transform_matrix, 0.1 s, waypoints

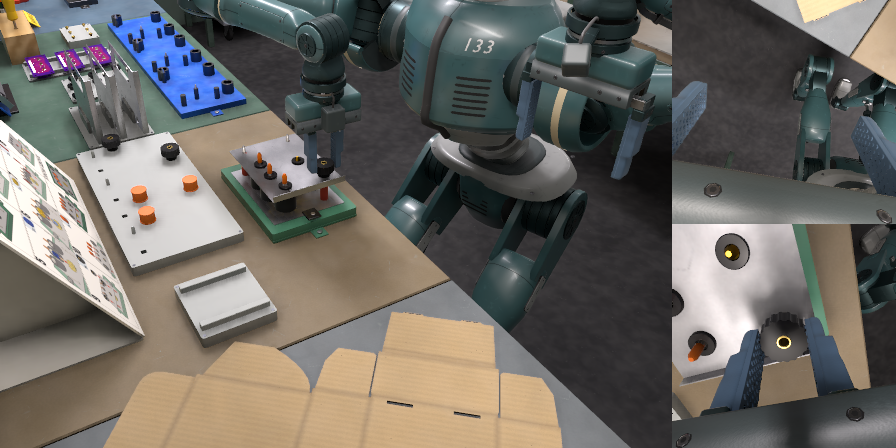R 317 -79 94, 0 0 -100, -95 32 0, 32. L 308 319 284, 0 0 -100, 0 -100 0, 110. Base. Camera 958 595 657, -57 -57 -60, -71 70 0
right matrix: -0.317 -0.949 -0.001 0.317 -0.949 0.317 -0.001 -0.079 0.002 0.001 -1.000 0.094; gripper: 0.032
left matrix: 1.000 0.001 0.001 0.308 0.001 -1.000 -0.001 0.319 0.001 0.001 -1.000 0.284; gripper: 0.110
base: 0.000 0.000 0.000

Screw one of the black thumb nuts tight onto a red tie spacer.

right matrix: -0.649 -0.761 -0.002 0.317 -0.761 0.649 -0.001 -0.078 0.002 0.001 -1.000 0.094; gripper: 0.021
left matrix: 1.000 0.001 0.001 0.309 0.001 -1.000 -0.001 0.319 0.001 0.001 -1.000 0.284
